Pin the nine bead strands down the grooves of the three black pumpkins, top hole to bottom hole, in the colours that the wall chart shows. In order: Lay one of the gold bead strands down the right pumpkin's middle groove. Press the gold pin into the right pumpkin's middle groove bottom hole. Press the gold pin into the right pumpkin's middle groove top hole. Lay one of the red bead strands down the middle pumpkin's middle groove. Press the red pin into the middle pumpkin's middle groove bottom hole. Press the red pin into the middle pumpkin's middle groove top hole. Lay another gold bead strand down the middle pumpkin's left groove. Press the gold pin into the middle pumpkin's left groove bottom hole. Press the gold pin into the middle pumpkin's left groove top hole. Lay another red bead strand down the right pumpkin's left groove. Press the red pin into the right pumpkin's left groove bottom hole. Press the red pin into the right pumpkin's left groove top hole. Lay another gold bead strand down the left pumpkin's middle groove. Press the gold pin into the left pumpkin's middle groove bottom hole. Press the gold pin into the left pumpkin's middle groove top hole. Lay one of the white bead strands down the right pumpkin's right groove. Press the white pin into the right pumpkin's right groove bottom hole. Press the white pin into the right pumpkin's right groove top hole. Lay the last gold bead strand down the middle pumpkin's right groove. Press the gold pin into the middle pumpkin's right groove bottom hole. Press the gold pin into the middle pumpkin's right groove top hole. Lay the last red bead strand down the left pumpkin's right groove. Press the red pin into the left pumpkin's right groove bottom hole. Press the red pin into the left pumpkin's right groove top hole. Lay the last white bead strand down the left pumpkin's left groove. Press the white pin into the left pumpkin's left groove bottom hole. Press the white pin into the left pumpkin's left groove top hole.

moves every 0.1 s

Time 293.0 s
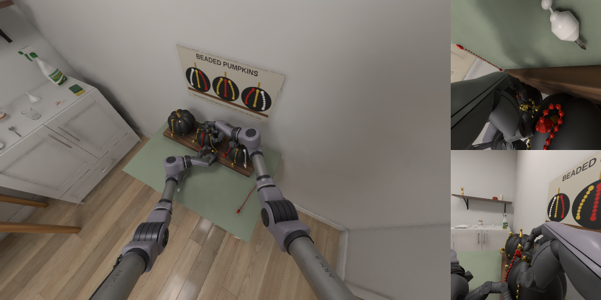C561 R481652358429570503458454578011t515528609i523565609m505544574r489540566l473538559e542629262 L486672349564483575430448548012t515472609i523434610m505456574r489460566l473462560e439643249 E500560

R500499500502499497500 L500499500498498499500
R501497500505499496500 L500499499496495498500t501502500
R501494498508498493500 L500498495493491497500
R502493497510497490500 L500498492491488495500t501500500
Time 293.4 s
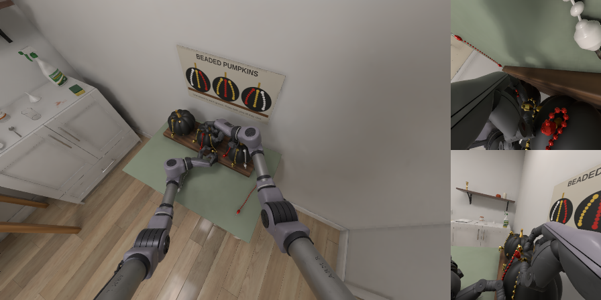C560 R481650359435576507451451572011t516528609i523565609m505543574r489540566l473538559e542630263 L485672349554487583423454543014t516474608i523435610m505457574r489460566l473462560e440645244 E500560

R503492498512497489500 L501497490490487494500t500498500
R505493500512497489500 L502497491490487495500t499498500
R507493505513497489500 L500497494490486495500t499498500
R510494509513497488500 L498496497490486495500
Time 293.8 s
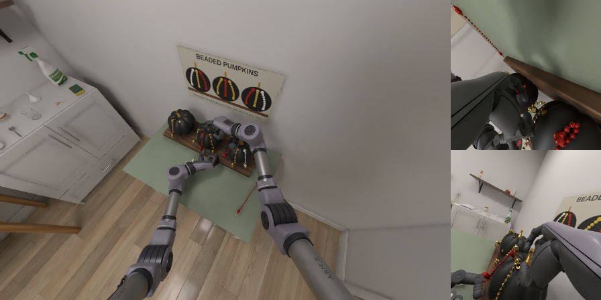C561 R484648359447583519441448562011t516528609i523565609m505543574r489540566l473538559e542631260 L485671345539496592413465535012t516472608i523435610m505456574r489460566l473462560e443651232 E500560

R511494512512497488500 L497496499490487494500
R512495514512497489500 L497496500490487494500
R512504519513496489500 L497496500490487495500
R511513523513497488500 L497496500490487495500
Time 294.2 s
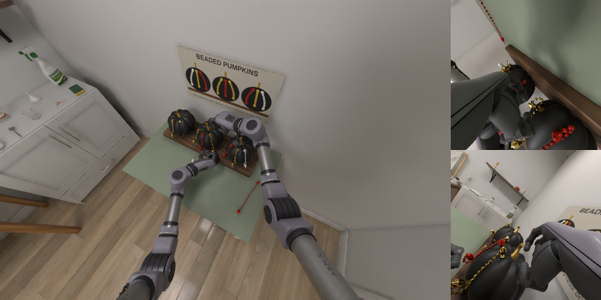C561 R490648367463586534427450547011t516528609i523565609m505543574r489540566l473538559e544627264 L483670345517511598404478519011t515472608i523435610m505456574r489460566l473462560e445653226 E500560

R508517524512497489500 L496495501490486495500
R505517521512497490500 L496496501490487495500
R502512514510498491500 L497497501489487495500
R500506507506499494500 L498498501489487495500
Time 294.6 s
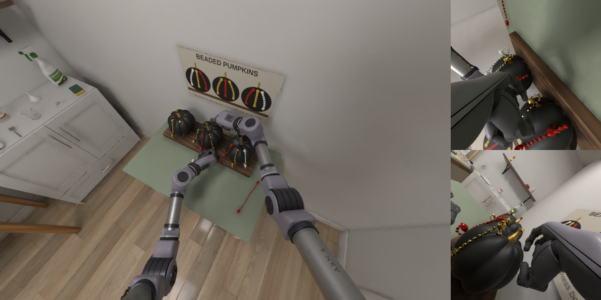C561 R493654375474585546419454537011t516528609i523565609m505543574r489540566l473538559e544621270 L480669346499526597401487502011t515472608i523435610m505456574r489460566l473462560e447653223 E500560

R500502503504500497500 L498498500490486495500
L499499500490487495500
R500505499500500499500 L500501499492490496500
R500508500 L500500501494493497500
